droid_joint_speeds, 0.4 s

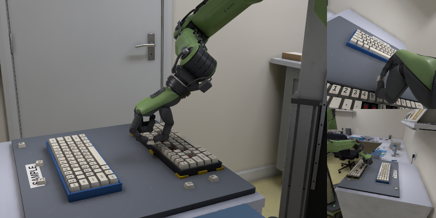R joints -33 52 129 -81 89, 318 -403 53, 5 -6 -100, 59 -80 8, 4, tips 17 32 107, 19 58 109, 6 43 69, -10 41 61. Torso joints 790. Base. Camera 1012 -24 364, -86 -43 -28, -44 90 1

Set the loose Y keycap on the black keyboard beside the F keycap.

[-0.45, 0.30, 0.17, 0.38, 0.07, 1.00, 0.000, 0.000, 0.000, 0.000, 0.000, 0.000, 0.000, 0.000, 0.000, 0.000, 0.000, 0.000, 0.000, 0.000, 0.000, 0.000]
